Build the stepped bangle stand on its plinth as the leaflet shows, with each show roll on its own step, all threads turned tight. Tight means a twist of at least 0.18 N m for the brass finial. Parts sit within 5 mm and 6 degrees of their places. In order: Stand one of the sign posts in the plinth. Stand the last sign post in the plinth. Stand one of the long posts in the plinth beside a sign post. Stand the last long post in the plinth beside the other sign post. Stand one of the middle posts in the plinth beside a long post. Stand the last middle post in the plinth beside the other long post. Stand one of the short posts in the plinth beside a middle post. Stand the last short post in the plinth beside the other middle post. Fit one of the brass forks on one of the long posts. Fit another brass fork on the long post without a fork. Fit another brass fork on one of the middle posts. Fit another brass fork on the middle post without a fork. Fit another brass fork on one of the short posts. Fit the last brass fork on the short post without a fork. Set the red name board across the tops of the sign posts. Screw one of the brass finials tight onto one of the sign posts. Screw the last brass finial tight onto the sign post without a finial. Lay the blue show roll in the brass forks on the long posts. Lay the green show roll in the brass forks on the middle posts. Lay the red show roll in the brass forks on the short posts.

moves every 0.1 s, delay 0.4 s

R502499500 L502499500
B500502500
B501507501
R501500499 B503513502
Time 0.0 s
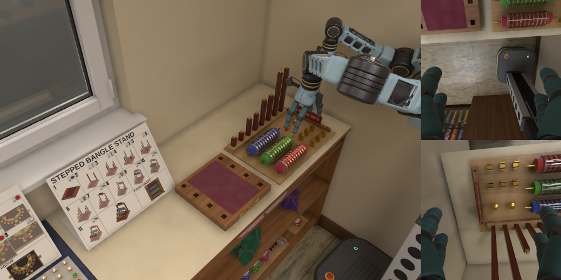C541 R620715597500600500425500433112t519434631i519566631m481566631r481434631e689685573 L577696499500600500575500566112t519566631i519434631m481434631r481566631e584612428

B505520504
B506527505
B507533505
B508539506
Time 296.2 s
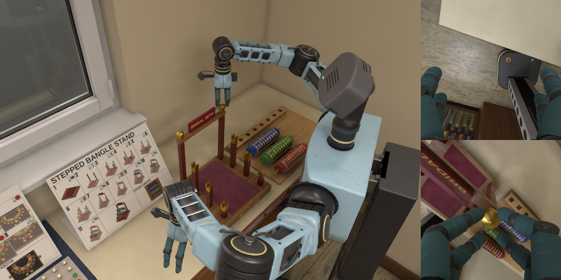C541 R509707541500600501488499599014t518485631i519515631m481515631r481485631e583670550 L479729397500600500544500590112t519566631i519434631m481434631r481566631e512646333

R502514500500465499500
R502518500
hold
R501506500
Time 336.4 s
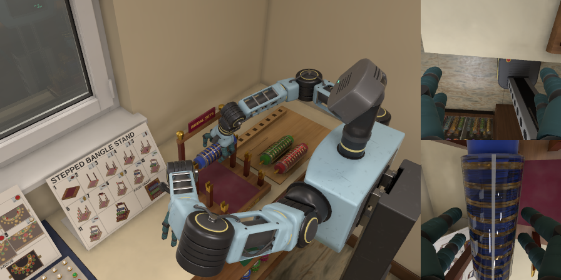C541 R503741509475594523568534435070t519458630i519544631m481543631r481458631e586682529 L478729415500600500564500577112t519566631i519434631m481434631r481566631e495646346

R520458501495500495500
R527468516491500490500
R534481532489500487500
R540491545489500487500
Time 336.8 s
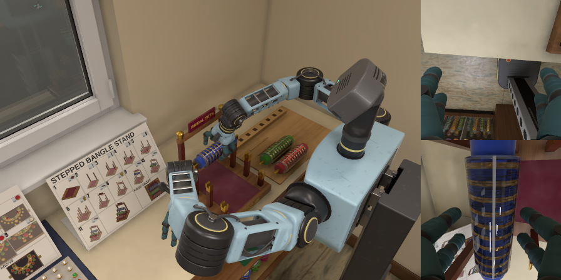C541 R504737508476594523568534435069t519458631i519542631m481542631r481458631e586680530 L478729415500600500564500577112t519566631i519434631m481434631r481566631e495646346

R544497551490501489500
R547499554491501491500
R549504552492501492500
R551510548494500493500
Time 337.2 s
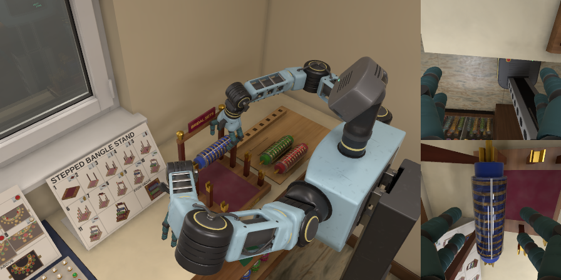C541 R512725511484597516570523432068t519458631i519542631m481542631r481458631e592675533 L478729415500600500564500577112t519566631i519434631m481434631r481566631e495645346

R552520542496500494500
R551529535498500496500
R551537529
R551541525
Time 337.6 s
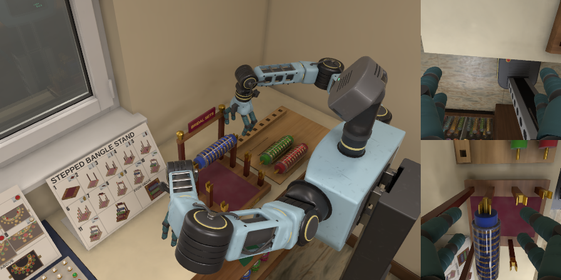C541 R527725528494600504571507430068t519458631i519542631m481542631r481458631e606676537 L478729416500600500564500577112t519566631i519434631m481434631r481566631e495645346

R551543522
R551544521
R548544520
R544544519
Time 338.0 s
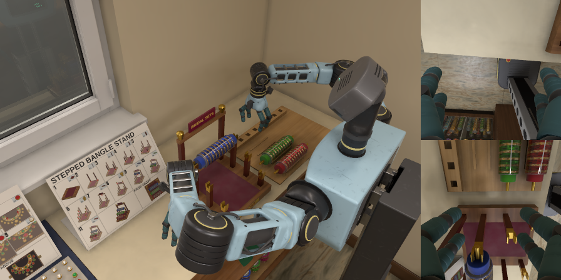C541 R544734541499600500572501430068t519458631i519542631m481542631r481458631e622679539 L478729416500600500564500577112t519566631i519434631m481434631r481566631e495645346

R537543516
R528540513
R519534509500500500500
R512527506
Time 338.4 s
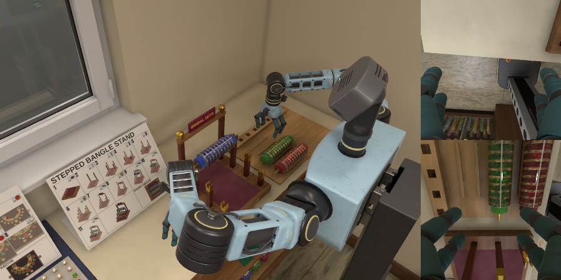C541 R561749548499600500572501430068t519458631i519542631m481542631r481458631e637683537 L479729416500600500564500577112t519566631i519434631m481434631r481566631e495645346

R506518503
R503510501
hold
hold
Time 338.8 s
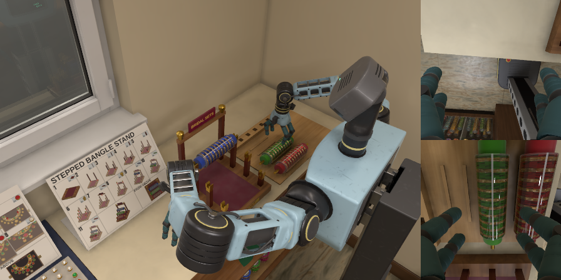C541 R571763553500600500572500430068t519458631i519542631m481542631r481458631e643685535 L479729416500600500564500577112t519566631i519434631m481434631r481566631e495645346

hold
hold
hold
R500499499
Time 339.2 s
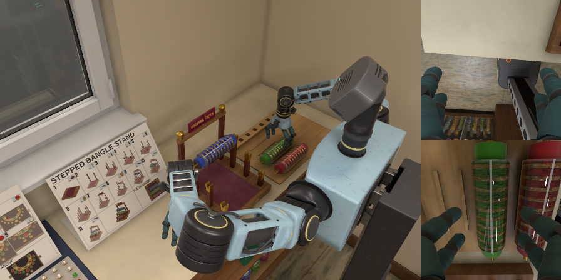C541 R573767554500600500572500430068t519458631i519542631m481542631r481458631e643686535 L478729416500600500564500577112t519566631i519434631m481434631r481566631e495645346

R499499499
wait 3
R501509499
R501520499
R501530500500499499500
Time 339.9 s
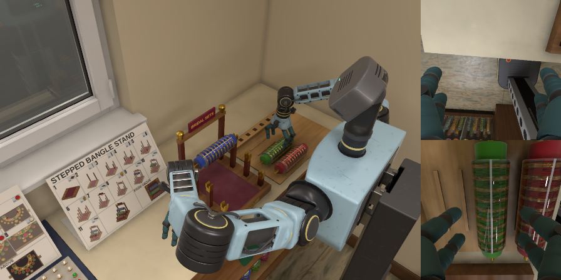C541 R573767554500600500572500430068t519458631i519542631m481542631r481458631e643686535 L478729416500600500564500577112t519566631i519434631m481434631r481566631e495645346

R500533500e486508503
R500530500
R500523500
R501514500
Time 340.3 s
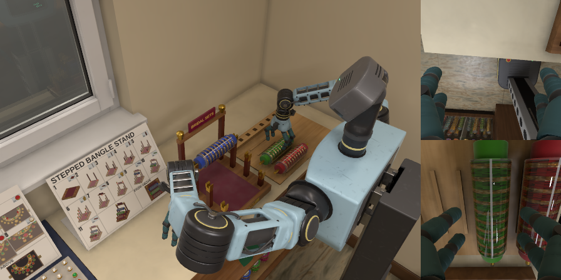C541 R573771554500600500572500430068t519458631i519542631m481542631r481458631e642687535 L478729416500600500564500577112t519566631i519434631m481434631r481566631e495645346

R501506499
hold
hold
Rt500505500i500494500m500494500r500506500
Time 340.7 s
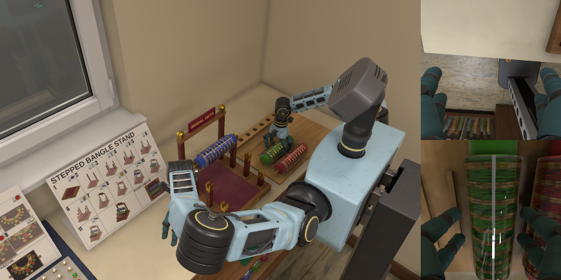C541 R572781555501600500572499431068t519458631i519542631m481542631r481458631e638690536 L478729416500600500564500577112t519566631i519434631m481434631r481566631e495646346

Rt500511500i500489500m500489500r500511500
Rt500501500i500498500m500498500r500502500
Rt500504499i500491499m500491499r500509499
Rt500511498i500478496m500478496r500521496
Rt500521495i500465490m500465490r500534490
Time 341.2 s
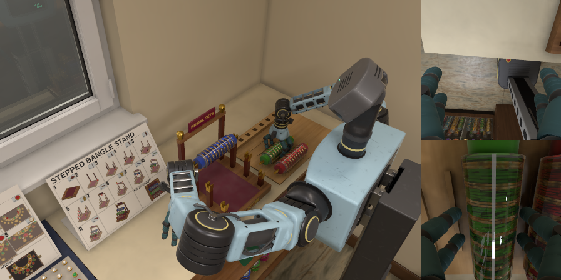C541 R572782554501600500572500431066t519459631i519541631m481541631r481459631e637690536 L478729416500600500564500577112t519566631i519434631m481434631r481566631e495646346

R500498500t500520495i500466490m500466490r500533490
R500492500
R500484500
R500474499t500518496
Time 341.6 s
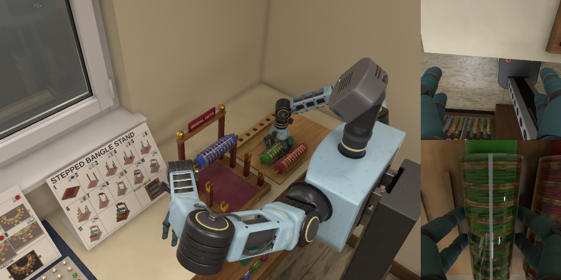C541 R573782554501600500572500431055t519465631i519536631m481536631r481465631e637690536 L479729416500600500564500577112t519566631i519434631m481434631r481566631e495646346

R500465498
R501454499
R501447499
R501439499
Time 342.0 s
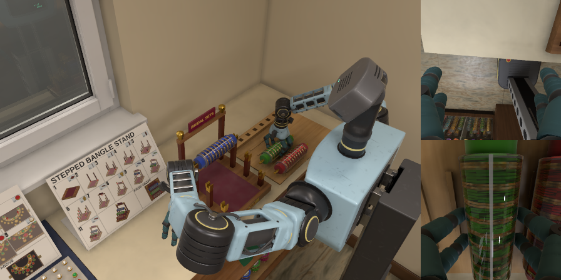C541 R573781555501600500572500431053t519466630i519535631m481535631r481466631e638690536 L478729416500600500564500577112t519566631i519434631m481434631r481566631e495646346

R500434498
R496431493
R490433486499500500500
R480446473
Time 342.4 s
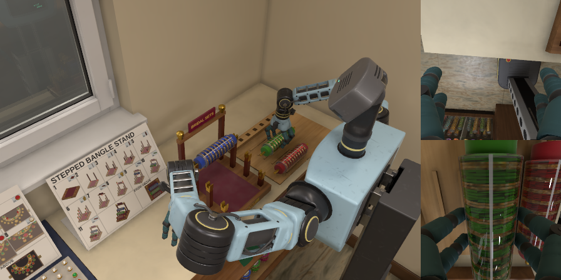C541 R573767555500600500572500431053t519466630i519535631m481535631r481466631e642686536 L479729416500600500564500577112t519566631i519434631m481434631r481566631e495646346

R470461460e477492508
R462477450500500500500e466493510
R458489445501500501500
R456497443503500503500
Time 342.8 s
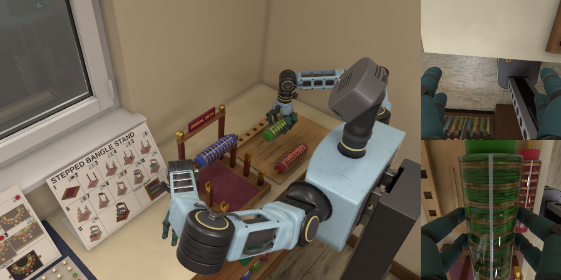C541 R571745553500600500572500431053t519466630i519535631m481535631r481466631e646681535 L479729416500600500564500577112t519566631i519434631m481434631r481566631e495646346

R456502443505500506500
R457505444509500511500
R457508445512500515500
R458509447514500517500
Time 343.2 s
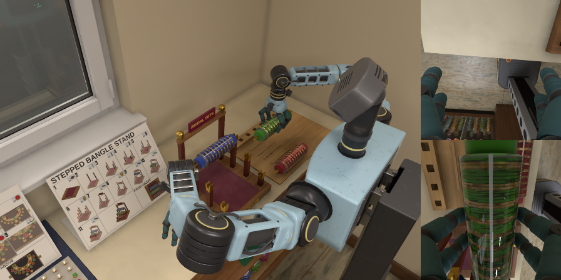C541 R560735539500600501572501431053t519466630i519535631m481535631r481466631e636679538 L478729416500600500564500577112t519566631i519434631m481434631r481566631e495646346

R458510448515500518500
R459510450515499518500
R460510452514499517500e445509487
R464508457511499514500e447508483
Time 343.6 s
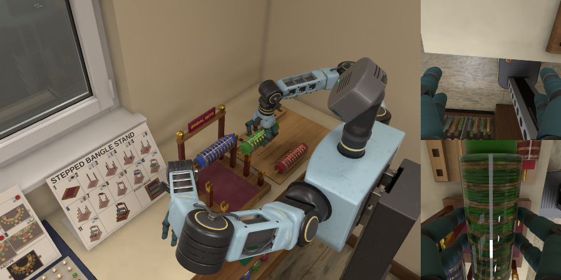C541 R544737521490599511571514431053t519466630i519535631m481535631r481466631e622680539 L478729416500600500564500577112t519566631i519434631m481434631r481566631e495646346

R469507464508500510500e453506482
R476505472
R482503480502500504500
R490502489
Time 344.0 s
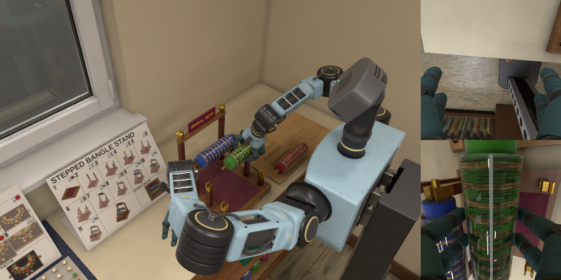C541 R529741505472592528566539436053t519466630i519535631m481535631r481466631e605684537 L478729416500600500564500577112t519566631i519434631m481434631r481566631e495646346

R497500495
hold
hold
hold
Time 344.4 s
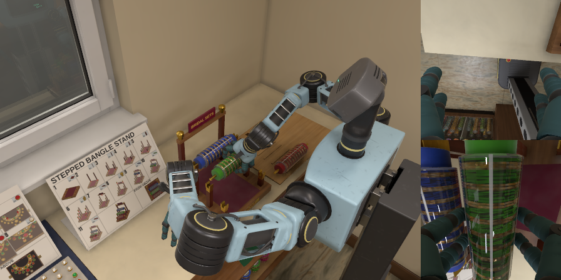C541 R519743495465587535562549439053t519466630i519535631m481535631r481466631e591686531 L478729415500600500564500577112t519566631i519434631m481434631r481566631e495646346

hold
hold
hold
R502499501
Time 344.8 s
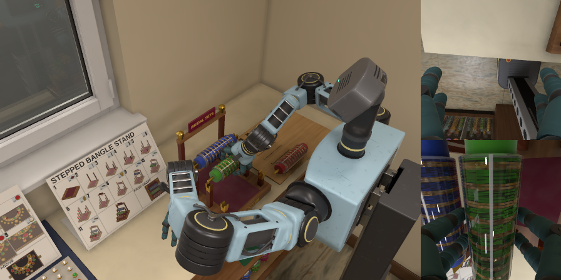C541 R518743494464587535562550439053t519466630i519535631m481535631r481466631e589686531 L478729416500600500564500577112t519566631i519434631m481434631r481566631e495646346

hold
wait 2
R500503502
R498508503
R497513504
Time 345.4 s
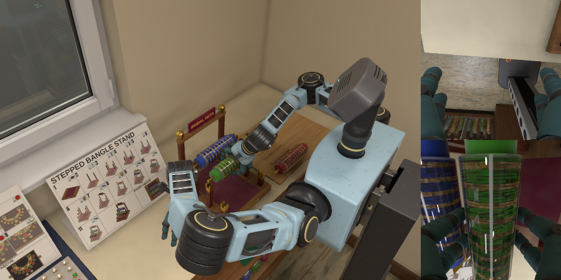C541 R518744494464587535562550439053t519466630i519535631m481535631r481466631e589686531 L478729415500600500564500577112t519566631i519434631m481434631r481566631e495646346

R498515503
R500516502
R501515501
R502514500
R502513499
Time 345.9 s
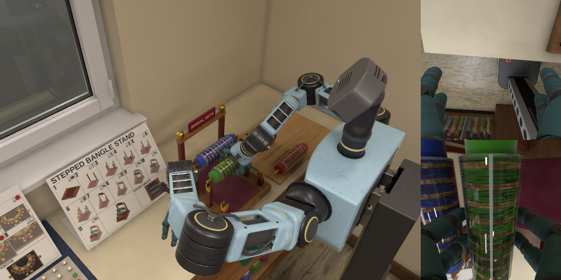C541 R517746495464587535562550439053t519466630i519535631m481535631r481466631e589687531 L478729415500600500564500577112t519566631i519434631m481434631r481566631e495646346

R501508500
hold
hold
hold
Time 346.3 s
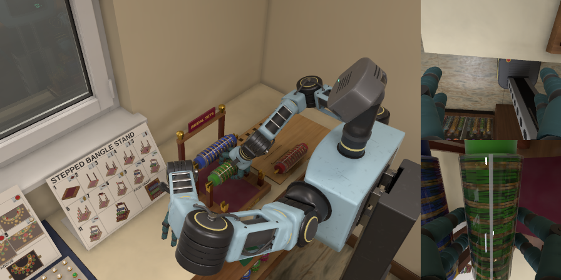C541 R517752496464587535562550439053t519466630i519535631m481535631r481466631e589690530 L478729416500600500564500577112t519566631i519434631m481434631r481566631e495646346

R502499499t500514498i500474494m500474494r500525494
Rt500505500i500491499m500491499r500509499
Rt500499500i500501500m500501500r500499500
R502499500t500497500i500503500m500503500r500497500
Rt500495500i500505500m500505500r500495500
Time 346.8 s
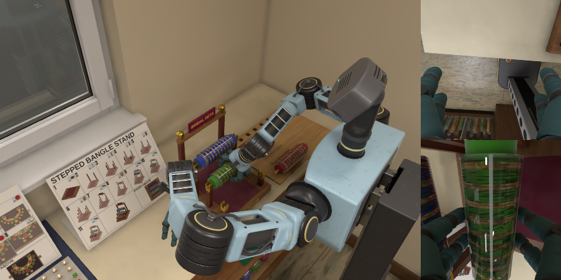C541 R516754496464587535562550440054t519466630i519535631m481535631r481466631e589691530 L478729415500600500564500577112t519566631i519434631m481434631r481566631e495646346

Rt500493500i500506500m500506500r500493500
Rt500495500i500504500m500504500
Ri500502500m500502500r500497500
R502498500
R505490496
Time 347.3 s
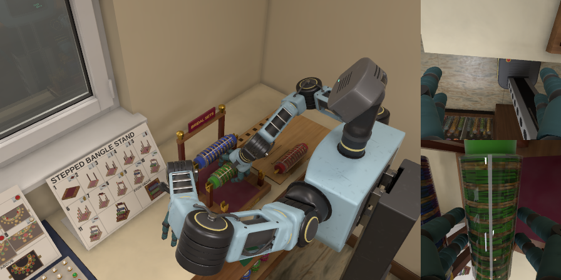C541 R517754496464587535562550440062t519462631i519539631m481539631r481462631e589691530 L478729415500600500564500577112t519566631i519434631m481434631r481566631e495646346

R510480492
R516467489499500498500
R520459489497500496500
R521465497493500491500
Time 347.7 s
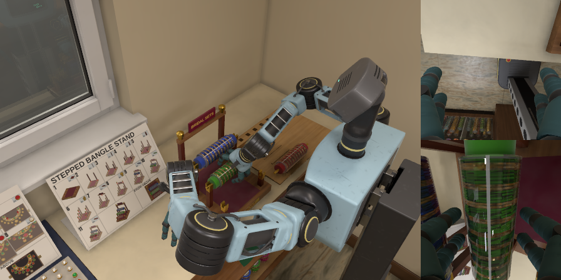C541 R517754496464587535562550440068t519458631i519542631m481542631r481458631e589691530 L478729415500600500564500577112t519566631i519434631m481434631r481566631e495646346

R520476509489500487500
R525487526486500484500e532490515
R532492539485500484500e545490518
R540495548485500485500
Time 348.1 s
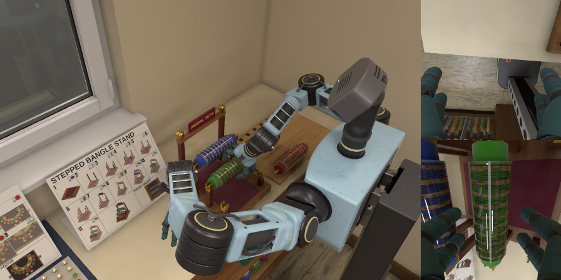C541 R522743492466588533563547439068t519458631i519542631m481542631r481458631e590688531 L478729415500600500564500577112t519566631i519434631m481434631r481566631e495646346

R544497551487500486500
R546500552488500487500
R547503551490500489500
R550509547491500491500
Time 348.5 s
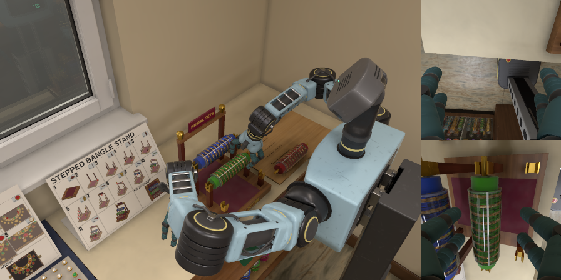C541 R530739500481596519570526433068t519458631i519542631m481542631r481458631e600684535 L478729415500600500564500577112t519566631i519434631m481434631r481566631e495646346

R553514543494500493500
R555520537496500495500
R556525532
R557527529
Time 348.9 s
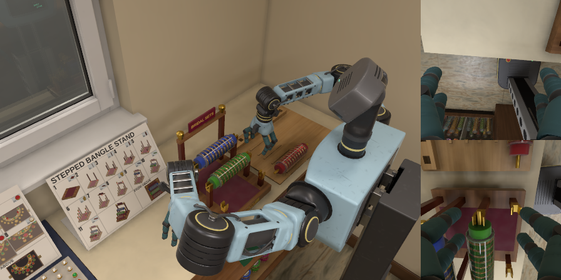C541 R546739517495600505572507431068t519458631i519542631m481542631r481458631e619683539 L478729416500600500564500577112t519566631i519434631m481434631r481566631e495646346

R556529527
R553531524
R547533522
R536533518
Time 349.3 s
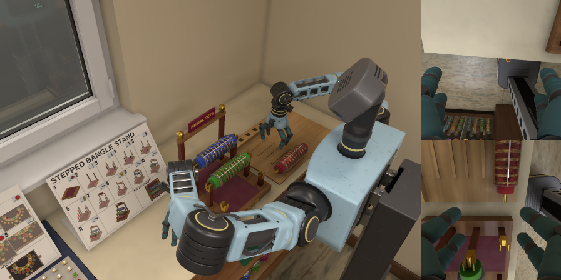C541 R564746529499600499572500431068t519458631i519542631m481542631r481458631e638683537 L478729416500600500564500577112t519566631i519434631m481434631r481566631e495646346

R526532514
R516528510
R510522506
R505513502
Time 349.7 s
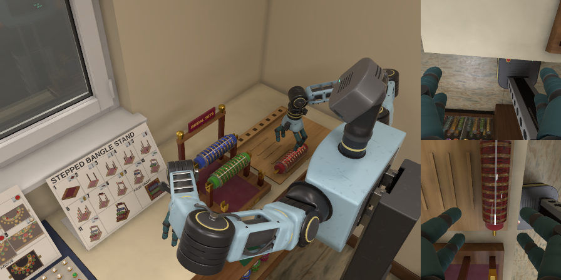C541 R581757537500600499572500431068t519458631i519542631m481542631r481458631e654682531 L479729416500600500564500577112t519566631i519434631m481434631r481566631e495646346

hold
hold
R501500499
hold
